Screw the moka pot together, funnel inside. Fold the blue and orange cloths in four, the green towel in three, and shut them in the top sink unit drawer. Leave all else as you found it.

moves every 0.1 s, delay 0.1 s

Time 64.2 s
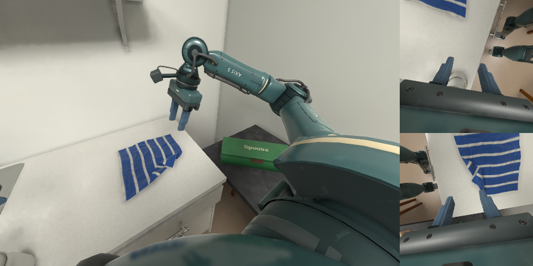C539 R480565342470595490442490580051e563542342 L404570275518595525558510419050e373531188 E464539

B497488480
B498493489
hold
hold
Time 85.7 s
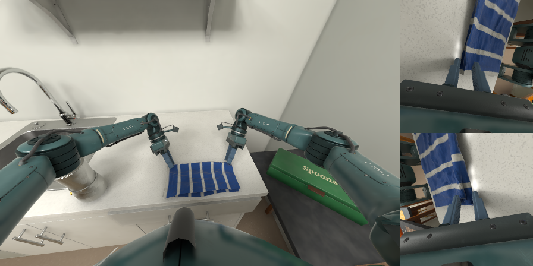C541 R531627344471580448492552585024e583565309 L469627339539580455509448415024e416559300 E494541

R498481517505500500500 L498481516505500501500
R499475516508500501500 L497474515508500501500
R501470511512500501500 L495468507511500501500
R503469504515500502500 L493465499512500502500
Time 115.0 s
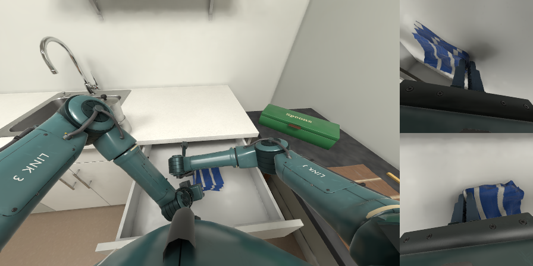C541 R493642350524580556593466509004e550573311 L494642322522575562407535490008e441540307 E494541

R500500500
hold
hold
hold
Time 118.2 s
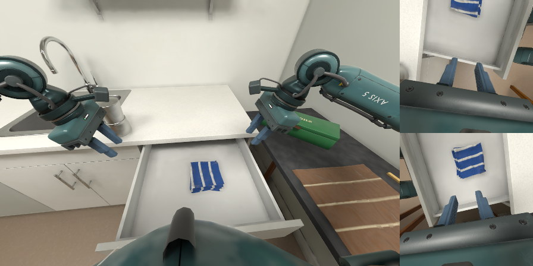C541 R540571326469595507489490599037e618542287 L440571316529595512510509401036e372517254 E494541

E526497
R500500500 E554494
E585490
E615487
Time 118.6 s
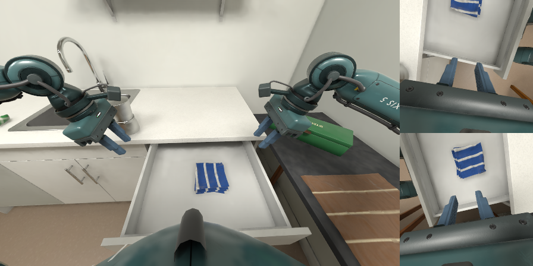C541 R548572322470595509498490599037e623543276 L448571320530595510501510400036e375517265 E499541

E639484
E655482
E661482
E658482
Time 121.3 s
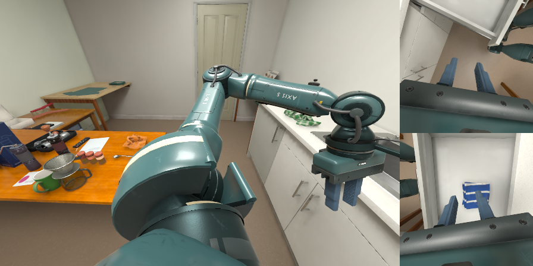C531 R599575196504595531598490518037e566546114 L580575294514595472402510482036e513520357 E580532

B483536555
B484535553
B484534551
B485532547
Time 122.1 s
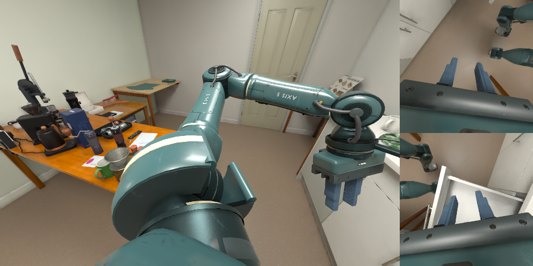C531 R599575196504595531598490518037e567546116 L580575294515595472402510482036e511520359 E580532

B496511516
B498507509
B500502505
B505500506
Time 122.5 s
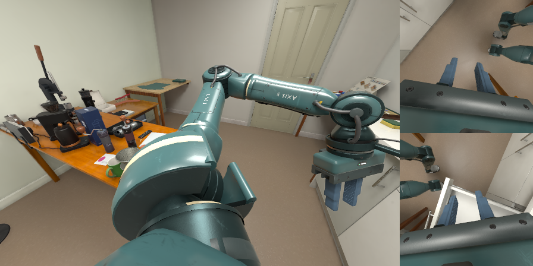C531 R599575196504595531598490518037e566546115 L580575294515595472402510482036e513520357 E580532

B511501511
B518503518
B525504525
B531505532
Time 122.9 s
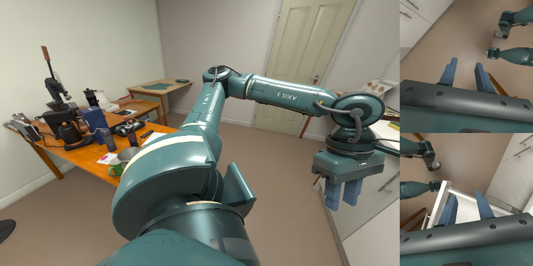C531 R599575196504595531598490518037e568546116 L580575294515595472402510482036e514520358 E580532

B537506538
B542508544
B547509549
B552510554
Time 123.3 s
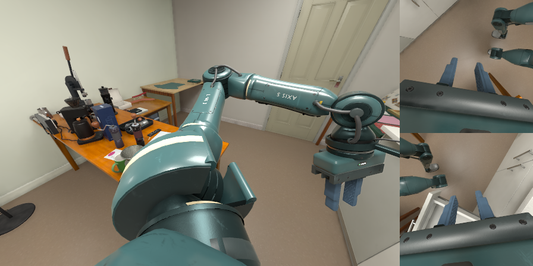C531 R599575196504595531598490518037e566546115 L580575294515595472402510482036e514520358 E580532

B555510558
B560511563
B563512566
B566513569
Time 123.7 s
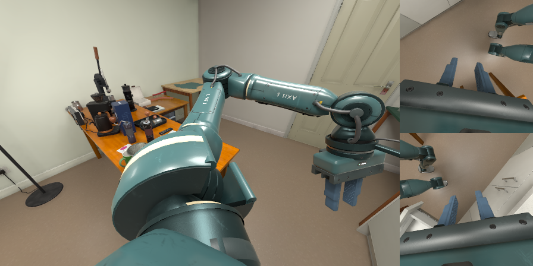C531 R599575196504595531598490518037e566546115 L580575294515595472402510482036e514520358 E580532

B568514571
B571514573
B572515576
B573515576
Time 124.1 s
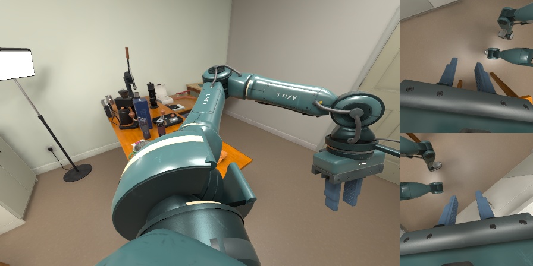C531 R599575196504595531598490518037e566546115 L580575294515595472402510482036e514520358 E580532

B573515576
B572514575
B571514575
B570514574
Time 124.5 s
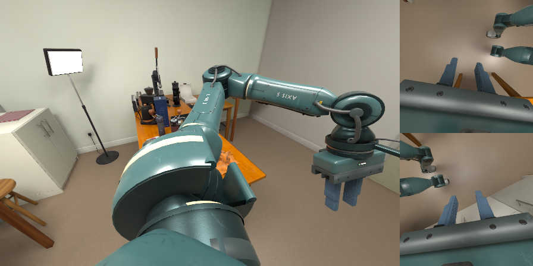C531 R599575196504595531598490518037e566546115 L580575294515595472402510482036e513520358 E580532

B568514571
B566513568
B563512566
B559511562
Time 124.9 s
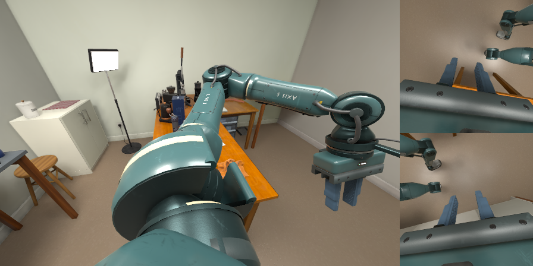C531 R599575196504595531598490518037e566546114 L580575294515595472402510482036e513520357 E580532

B555511557
B550509552
B545508548
B539507541
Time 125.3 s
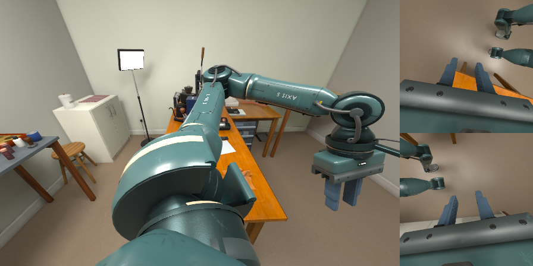C531 R599575196504595531598490518037e566546114 L580575294515595472402510482036e513520357 E580532

B534506535
B529504529
B523503524
B516502518
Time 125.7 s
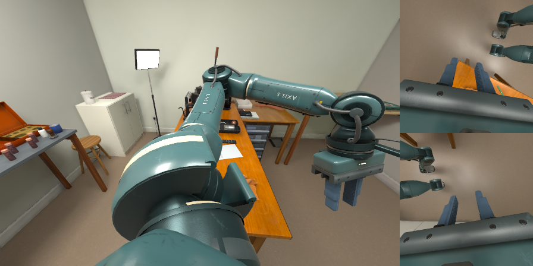C531 R599575196504595531598490518037e568546115 L580575294514595472402510482036e513520358 E580532

B510502511
hold
B501499505
B501497513
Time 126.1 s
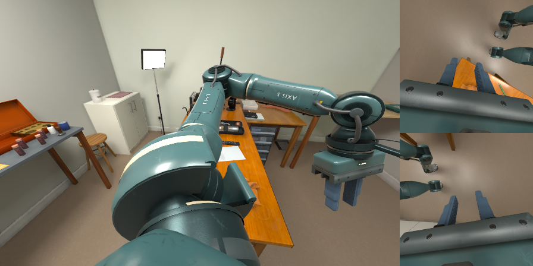C531 R599575196504595531598490518037e566546114 L580575294514595472402510482036e513520357 E580532

B503496523
B504495531
B505494540
B506492548
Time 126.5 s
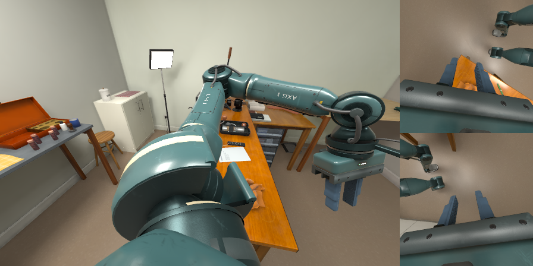C531 R599575196504595531598490518037e566546114 L580575294514595472402510482036e513520357 E580532

B507491555
R500500500 B508490561
B509489567
B510488572
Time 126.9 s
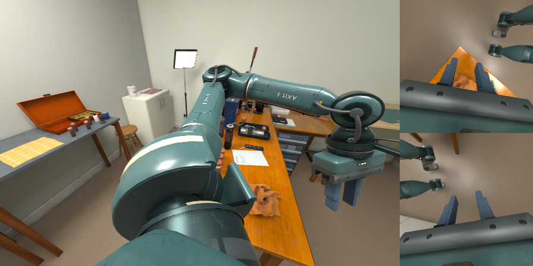C531 R599575196504595531598490518037e569546116 L580575294515595472402510482036e511520357 E580532

B510488576
B511487580
B511487581
B511487583
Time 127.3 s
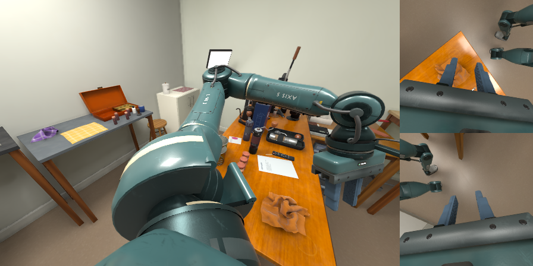C531 R599575196504595531598490518037e570546116 L580575294515595472402510482036e510520357 E580532

B511487584
B511487582
B511487581
B510487578
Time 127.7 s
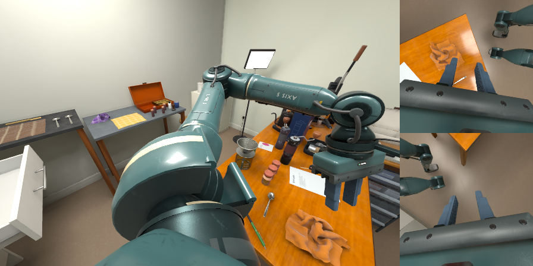C531 R599575196504595531598490518037e566546114 L580575294515595472402510482036e513520357 E580532

B509488574
B509489569
B508490563
B507491557
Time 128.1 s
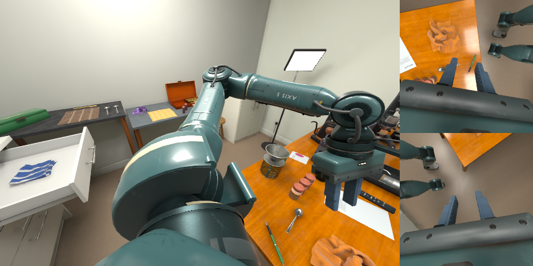C531 R599575196504595531598490518037e566546114 L580575294515595472402510482036e514520357 E580532

B506492550
B506493542
B505494534
B503496526
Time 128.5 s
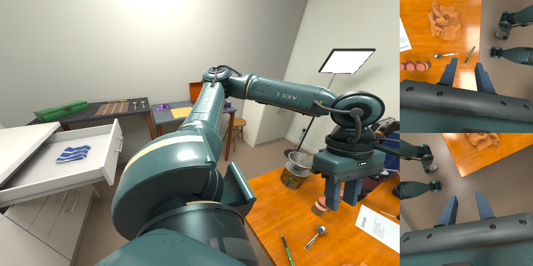C531 R599575196504595531598490518037e566546114 L580575294515595472402510482036e514520357 E580532

B502497517
B501499507
hold
hold
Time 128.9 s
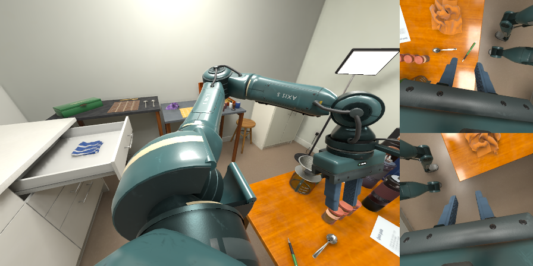C531 R599575196504595531598490518037e566546114 L580575294515595472402510482036e514520357 E580532

hold
hold
hold
E496501
E480504
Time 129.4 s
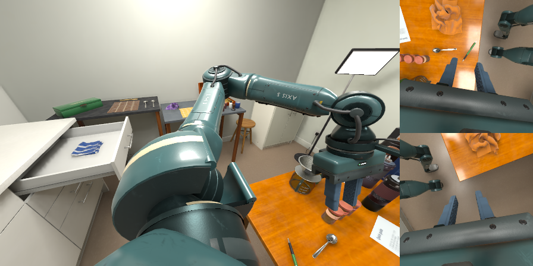C531 R599575196504595531598490518037e566546114 L580575294515595472402510482036e513520357 E580532

E452508
E420514
E389520
E365524
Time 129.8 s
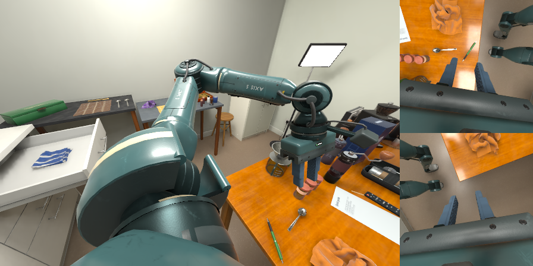C534 R603574219497595531592490539037e589545132 L564574310520595476408510461036e485519358 E567534

E349527
E343528
E347528
E361525
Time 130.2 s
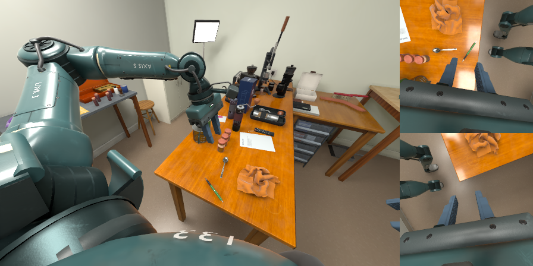C540 R589572283479595523551490586037e629543204 L503571334531595492449510415036e412517325 E531540

E384521
E414515
E448509
hold
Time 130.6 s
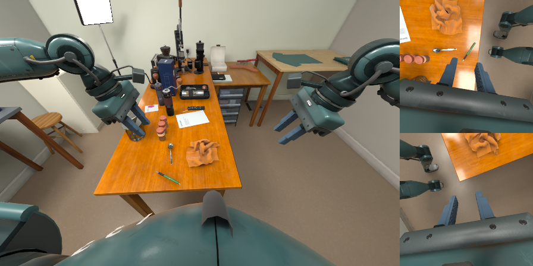C545 R554570320471595511505490599037e626541268 L454570325531595508495510401036e377515275 E503545

hold
hold
hold
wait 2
R495510504 L505510503500499500500
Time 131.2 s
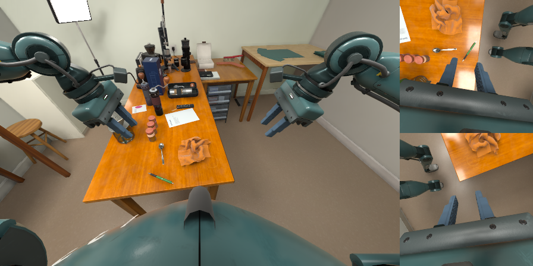C546 R549570323470595510500490599037e624541275 L449570322530595509500510400036e375515268 E500546

R488521509499500500500 L510521506499498500500
R482532515498499500500 L515532509498497500500
R478540518498499500500 L518539511498496499500
R475545519499499500500 L520544512498495499500e518504529
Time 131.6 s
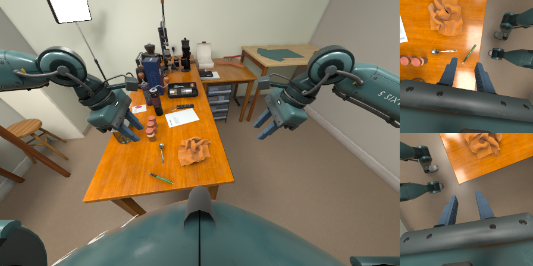C546 R546575325470595509499491600037e621544280 L452575324530595509502509400036e378515273 E500546

R475546520499499500500 L521546513499495500500
R474547521498499500500 L522547513499495500500
R474548521498499500500 L522548513498495499500
R474547521499499500500 L521547513498495499500
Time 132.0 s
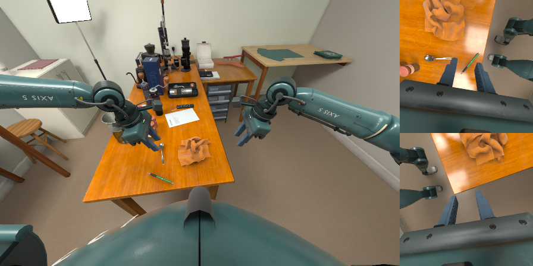C546 R535595333470595505498494600037e611553289 L461595329529595508509506401036e386518286 E500546

R474547521499499500500 L522547513498495500500e529517530
R474546520499500500500 L522546513499495500500e529519527
R474546520498499500500 L521546513499495499500e529523524
R475545520 L520545513498495499500
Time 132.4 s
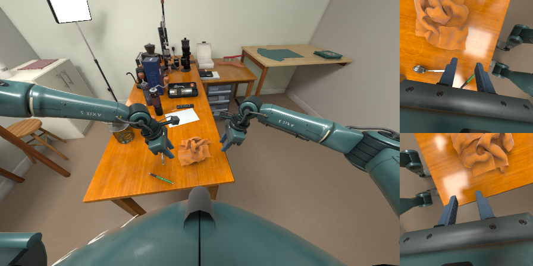C546 R522617343470596502496497600037e599562296 L471618335529595507517503401036e398526299 E500546

R477542519499499500500 L519541513498495500500
R481535516 L516534510499496500500
R485526512500500500500 L512526507500497500500
R493514506500500500500 L506513504
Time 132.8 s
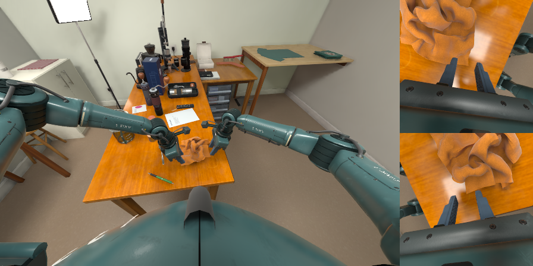C546 R512635350471596499494500600037e584570301 L479636339529596506523500403036e410538307 E500546

hold
L500500500
hold
hold
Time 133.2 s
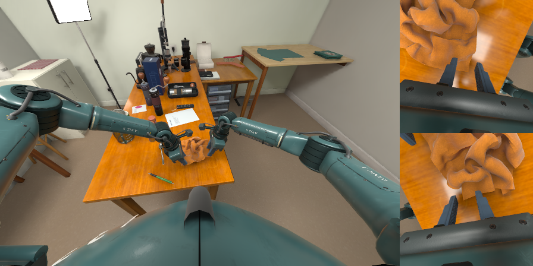C546 R511639352471596498494500600037e580571302 L481639340529596507524500403036e412540308 E500546

hold
R500499501
hold
R500499501
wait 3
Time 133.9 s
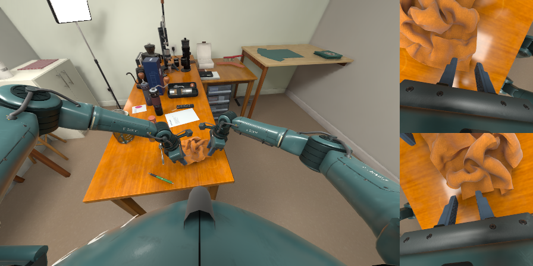C546 R511639352471596499494500600037e580571302 L481639340529596507524500403036e412540308 E500546

R500507500 L500507500
R500515500 L500515500
R500520500 L500520501e503516500
R500520500 L500520501e500520498
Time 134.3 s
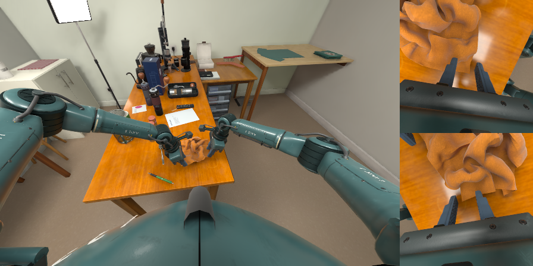C546 R511642352470596499494500600037e579572302 L481643340529596507524500403036e413542308 E500546

R500516499 L500515500e500517498
R500510500 L500510500
R500505500
hold
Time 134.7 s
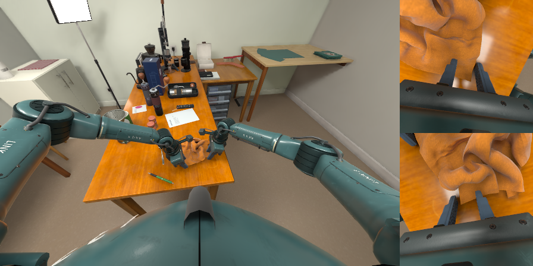C545 R511647353470595499494500600037e577575302 L481648341529595508524501403036e413549308 E500546

hold
R500500500 L499501499
R500496500 L498496499
R497493500 L496494499
